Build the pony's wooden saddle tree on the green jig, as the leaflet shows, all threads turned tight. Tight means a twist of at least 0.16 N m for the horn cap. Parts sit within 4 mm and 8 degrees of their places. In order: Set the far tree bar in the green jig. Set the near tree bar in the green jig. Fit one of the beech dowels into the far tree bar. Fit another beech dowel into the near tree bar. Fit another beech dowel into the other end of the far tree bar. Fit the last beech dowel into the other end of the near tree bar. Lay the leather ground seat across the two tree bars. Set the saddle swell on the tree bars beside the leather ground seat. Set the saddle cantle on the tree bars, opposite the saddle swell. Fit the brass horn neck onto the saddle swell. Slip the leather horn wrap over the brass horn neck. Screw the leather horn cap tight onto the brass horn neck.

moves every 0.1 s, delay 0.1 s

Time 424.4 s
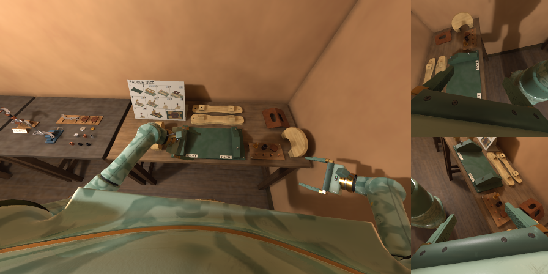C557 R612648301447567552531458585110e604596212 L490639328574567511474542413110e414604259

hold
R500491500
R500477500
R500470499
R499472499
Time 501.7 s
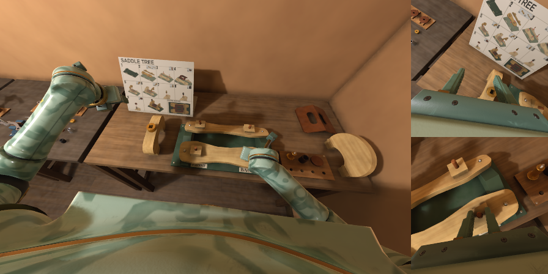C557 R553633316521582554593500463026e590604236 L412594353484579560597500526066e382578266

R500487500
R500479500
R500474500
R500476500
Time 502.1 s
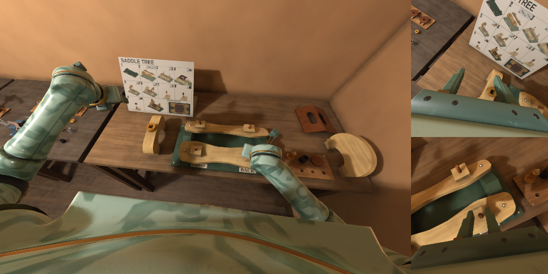C557 R553627316521582554593500464026e589605236 L412594353484579560597500526066e382578266

R501483500
R501491500
hold
hold
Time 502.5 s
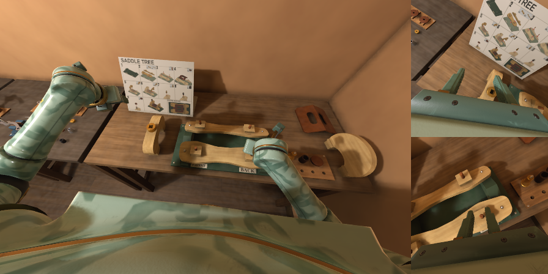C557 R554621316521582553593500463026e585606237 L412594353484579560597500526066e382578266

hold
B500498503
B502490513
B504480528
B506469543
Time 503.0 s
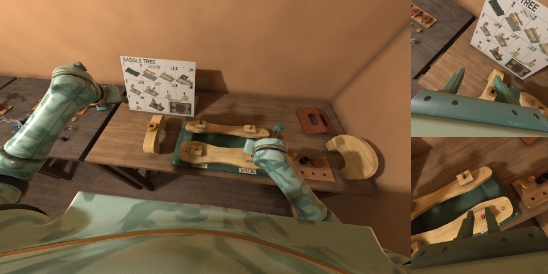C557 R554620316521582554593500463026e586606236 L413594354484579560597499526066e383578267

B508461555
B510454565
B511449572
B511447576
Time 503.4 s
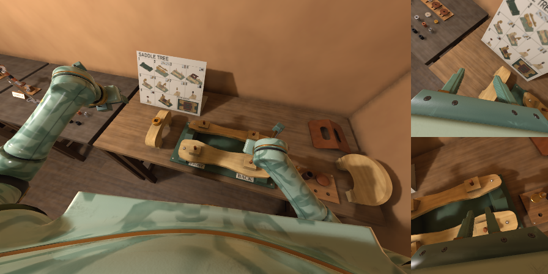C556 R554621316521582554593500463026e583606235 L412594354484579560597500526066e381578269

B512447576
B512449573
B510453566
B508460556
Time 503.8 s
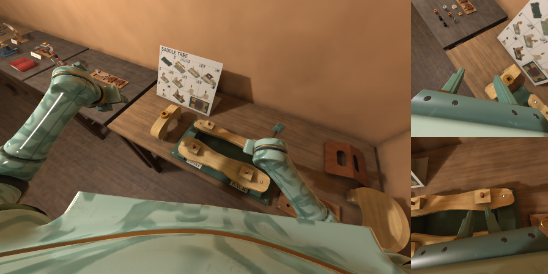C556 R553621316521582554593500463026e583606235 L412594353484579560597500526066e381578269

B506468544
R498499499 B504478530
B502489515
hold
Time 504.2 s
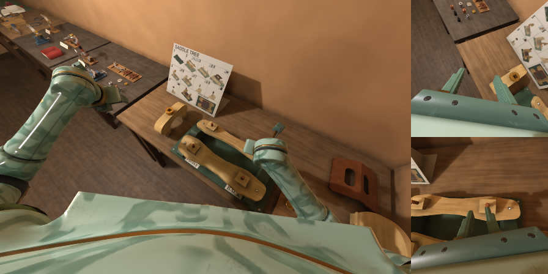C557 R553621316521582553593500463026e584606237 L412594353484579560597500526066e381578266

hold
hold
hold
hold
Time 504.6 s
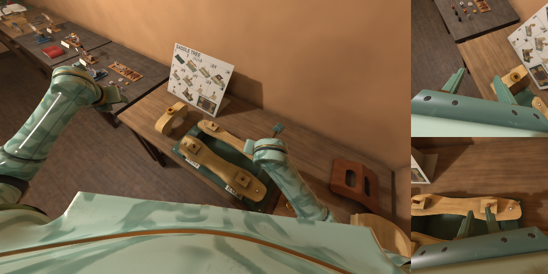C557 R554621316521582554593500463026e586606237 L412594353484579560597500526066e383578266

hold
hold
R510490498
R523481495499501500500
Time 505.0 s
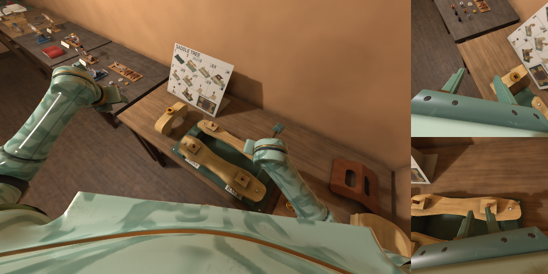C557 R554620316521582553593500463026e585606237 L412594353484579560597500526066e383578266

R540482491498502501500
R552488489498503501500
R559493488498503501500
R560497487497503500500e543478474
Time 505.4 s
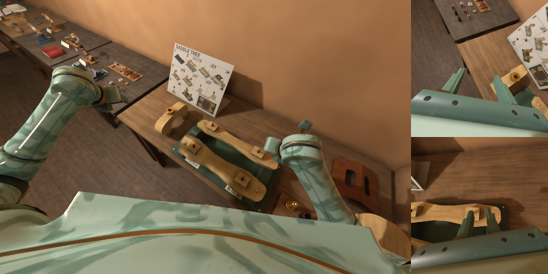C557 R571614312521583551592500461026e593603233 L412594353484579560597500526066e383578266

R560500487497504500500e541474470
R560503487498504501500e538471468
R560504487498503501500e533470467
R560506487498503500500e525472468
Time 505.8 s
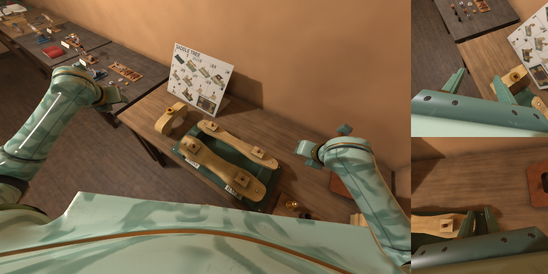C557 R596614307522585547590500456026e611592221 L412594353484579560597500526066e382577266

R560507487498503500500e517475471
R560508487497503501526e511480475
R560509487497504501500e507485480
R559510488498504500500e504489485
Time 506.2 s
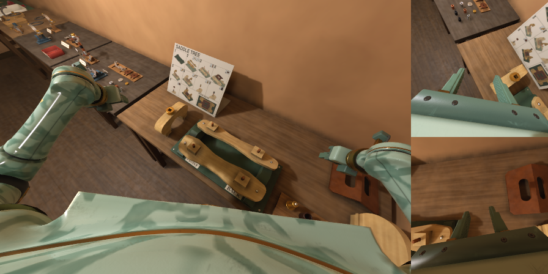C557 R621617302523587543588500453052e619582208 L412594353484579560597500526066e382578266

R559512488498503500500e503492489
R559513487498503501500e502494494
R558516487498504501500e503496499
R557518488498504500500e504497504
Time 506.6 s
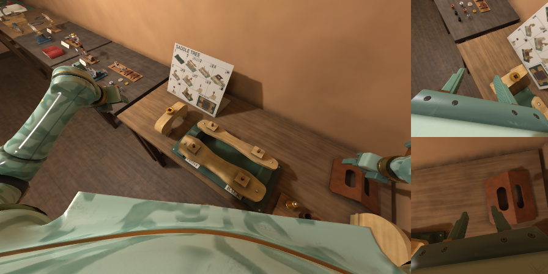C557 R646622296523589539586500449052e620578203 L412594353484579560597500526066e382578266

R555522488498503500500e504499509
R551525489498503500500e503501513
R539527491498502500500e501504514
R524526494
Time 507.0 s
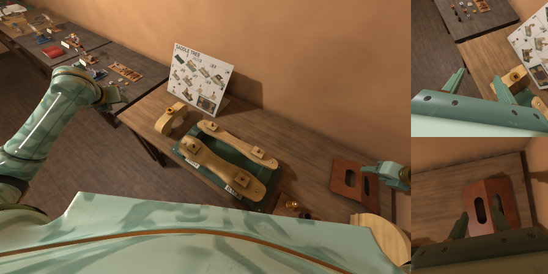C557 R668632291524590536584500445052e622577207 L412594353484579560597500526066e382578266

R510520497499501500500
R502513500
R499507501
R499504500
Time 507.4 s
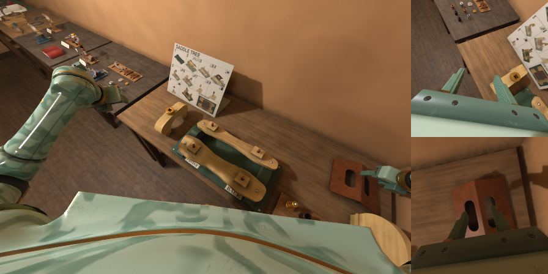C557 R673639290524591535583500445052e622579210 L412594353484579560597500526066e382578266

hold
hold
hold
R499511500
R499523500
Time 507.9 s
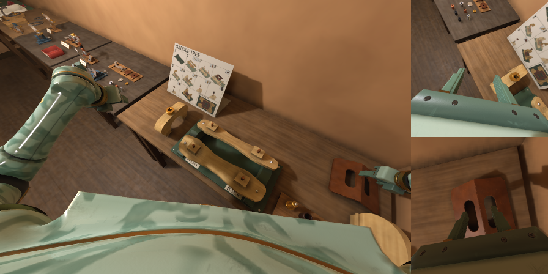C557 R673640290524591535583499444052e621579211 L412594353484579560597500526066e382578266

R500528500
R500526500
R500521500
R499515500
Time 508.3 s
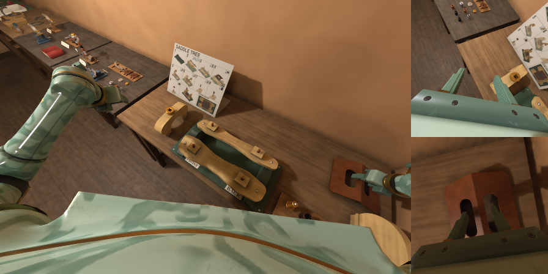C557 R673650290524591535583499444052e619583214 L412594353484579560597500526066e382578266

R500508500
R500505499
hold
hold
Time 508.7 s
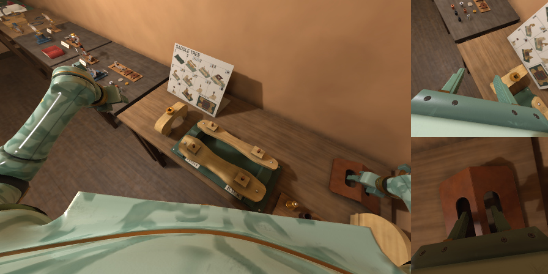C557 R673655290524591535583499445052e618584215 L412594353484579560597500526066e382578266

hold
R500500500500500500460
R500500500500500500460
R500500500500500500463
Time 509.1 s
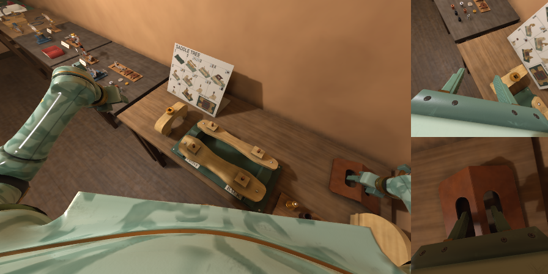C557 R673655290524591535583499444037e618584216 L412594353484579560597500526066e382578266

hold
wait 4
R499490500
R497479500500499500500e503495491
R490468502500497500500e504492486
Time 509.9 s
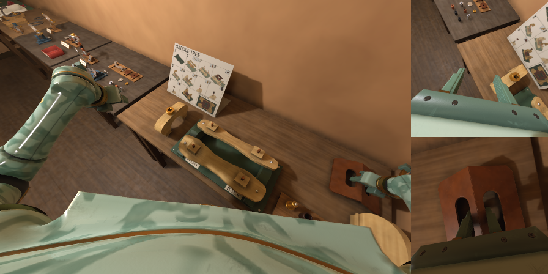C557 R672653290524591535583499445028e618584215 L412594353484579560597500526066e382578266

R479463505500494500500
R464462509500489500500
R452464511500486500500
R444469513500484500500e502492487
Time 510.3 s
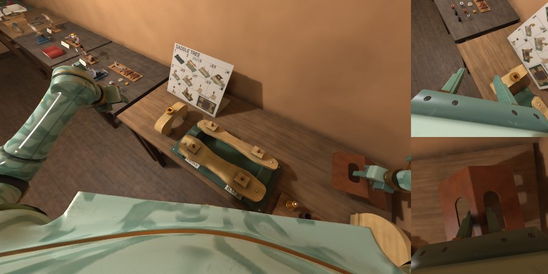C557 R661638293520591537589499454028e620580208 L412594353484579560597500526066e382578266

R441473513500483500500e501495493
R439476514500482501500e503495497
R438479514500481501500e505494502
R437481514500481501500e506495507
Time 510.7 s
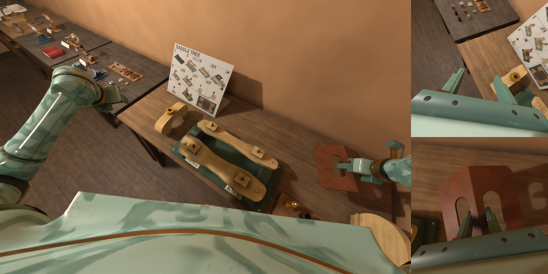C557 R637627299511591540597498477028e621577205 L412594353484579560597500526066e382578266

R437482514501481501500e506496512
R437484514501482501500e507497518
R436485514500481501500e506500524
R436486514500481501500e503504529
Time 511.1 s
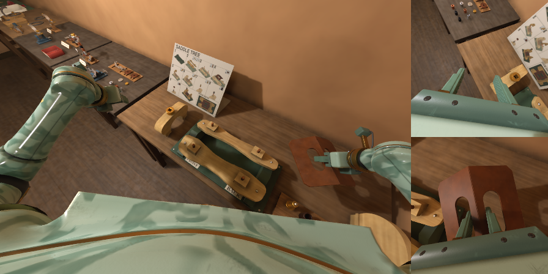C557 R611621305500591542600499503028e624575209 L412594353484579560597500526066e382578266

R436487514500481501500e498509533
R435489514501481501500e492515536
R435491514501481501500e486520539
R435492513500481501500e481522542
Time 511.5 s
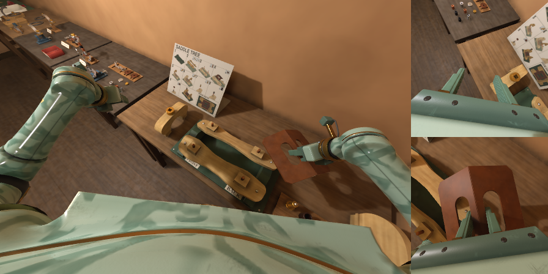C557 R585617310488591540596499530028e623579222 L412594353484579560597500526066e382578266

R435493513500481501500e476522544
R435495513500481501500e471521544
R435497513500481500500e467519542
R436500512501481500500e463516540
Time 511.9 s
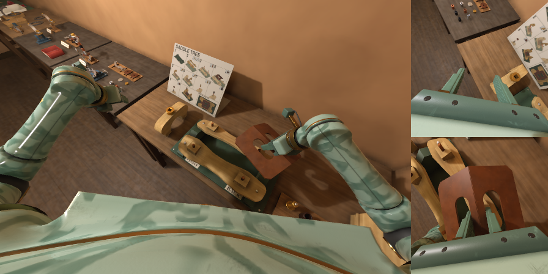C557 R558615316478591535584500554028e613588240 L412594353484579560596500526066e382578266

R436504512501482501500e461515536
R438511511500482501500e459514530
R443517511500483501500e459512523
R459523508500488501500
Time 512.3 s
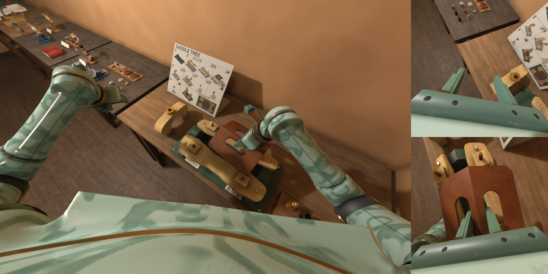C557 R532618321469591528567500575028e597595256 L412594353484579560596500526066e382578266

R476526504501493501500
R490520500
R498513499
R501506500500500500500
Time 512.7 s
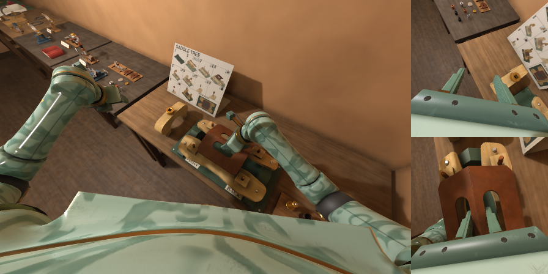C557 R523627323466591525559500581028e588598258 L412594353484579560597500526066e382578266

R501503500
hold
R501500499
hold
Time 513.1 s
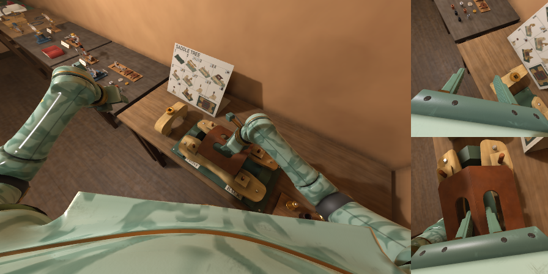C557 R523629323466591525559500581028e588598257 L412594353484579560597500526066e382578266

hold
hold
R501501499
R501504498499501500500
R501505498
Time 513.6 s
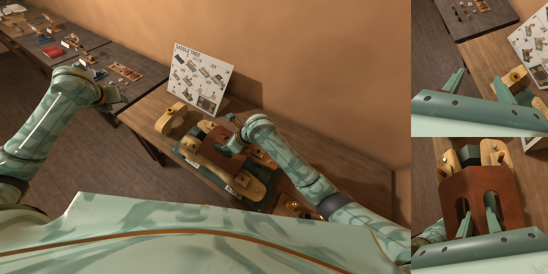C557 R523630323466591525559500581028e588599257 L412594353484579560597500526066e382578266

R500505499
R500505500
R500505500
R500504499
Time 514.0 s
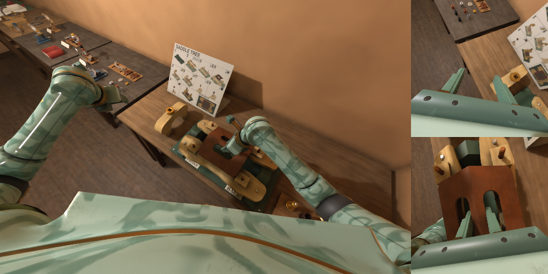C557 R523632323466591524560501580028e588599256 L412594353484579560597500526066e382578266

R501505499
R501505500
R500505500
R499504499e496503497
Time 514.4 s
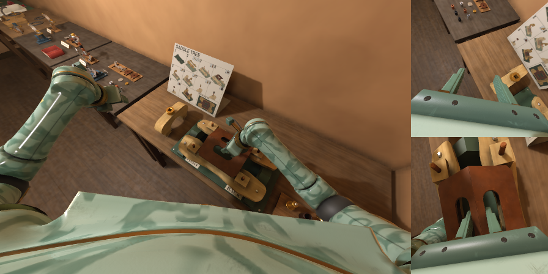C557 R523635323466591525560500580028e588599256 L412594353484579560597500526066e382578266

R500505499
R501505499
R501505500
R500504500
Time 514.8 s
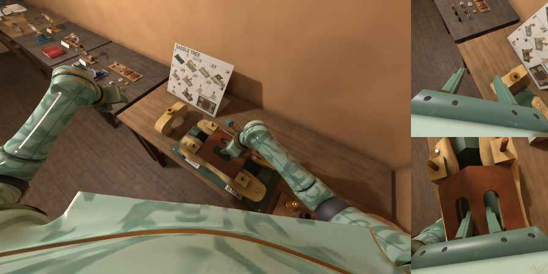C557 R523637323466591525560501580028e587600254 L412594353484579560597500526066e382578266

R500502499
R500502499500500500500
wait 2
R500500500
R501500500500500500517
R501499500
